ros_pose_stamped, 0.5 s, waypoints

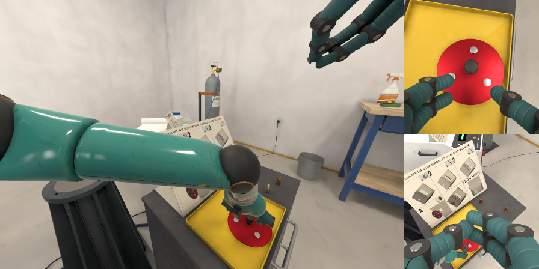R 446 -190 1114, 69 12 -71, 18 -98 0, 0, tips 0 -6 144, 12 2 146, -12 2 146. L 472 -123 738, 38 -29 -88, -60 -80 1, 42, tips 0 30 145, 12 -28 147, -12 -29 146. Base. Head 0 20. Camera 201 0 1066, 94 0 -34, 0 -100 0
right_pose: {position: {x: 0.4464, y: -0.1900, z: 1.1141}, orientation: {x: -0.921, y: -0.082, z: -0.378, w: 0.033}}
right_gripper: {position: 0.0000}
right_thumb: {thumb_x: 0.0000, thumb_y: -0.0063, thumb_z: 0.1444}
right_index: {index_x: 0.0115, index_y: 0.0023, index_z: 0.1461}
right_middle: {middle_x: -0.0115, middle_y: 0.0023, middle_z: 0.1461}
left_pose: {position: {x: 0.4720, y: -0.1234, z: 0.7380}, orientation: {x: 0.919, y: -0.307, z: 0.233, w: 0.082}}
left_gripper: {position: 0.0422}
left_thumb: {thumb_x: 0.0000, thumb_y: 0.0303, thumb_z: 0.1451}
left_index: {index_x: 0.0115, index_y: -0.0285, index_z: 0.1466}
left_middle: {middle_x: -0.0115, middle_y: -0.0294, middle_z: 0.1463}
base: {forward: 0.0000, left: 0.0000, turn_left: 0.000}
head: {pan: -0.001, tilt: 0.348}

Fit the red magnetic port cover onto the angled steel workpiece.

right_pose: {position: {x: 0.4465, y: -0.1902, z: 1.1140}, orientation: {x: -0.921, y: -0.082, z: -0.378, w: 0.033}}
right_gripper: {position: 0.0004}
right_thumb: {thumb_x: 0.0000, thumb_y: -0.0061, thumb_z: 0.1442}
right_index: {index_x: 0.0115, index_y: 0.0014, index_z: 0.1451}
right_middle: {middle_x: -0.0115, middle_y: 0.0014, middle_z: 0.1451}
left_pose: {position: {x: 0.4973, y: -0.1393, z: 0.6939}, orientation: {x: 0.920, y: -0.308, z: 0.229, w: 0.080}}
left_gripper: {position: 0.0312}
left_thumb: {thumb_x: 0.0000, thumb_y: 0.0260, thumb_z: 0.1446}
left_index: {index_x: 0.0115, index_y: -0.0235, index_z: 0.1460}
left_middle: {middle_x: -0.0115, middle_y: -0.0255, middle_z: 0.1458}
